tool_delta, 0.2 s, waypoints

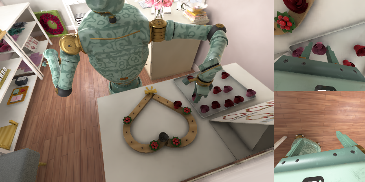R -657 700 808, -10 98 16, -50 -19 85, 110. L 285 581 421, 0 100 1, 19 -1 98, 46. Base. Camera 1398, -5 77 64, 100 6 0

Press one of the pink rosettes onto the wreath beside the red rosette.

R501500500500500499500 L503500470500501500489 B500500500
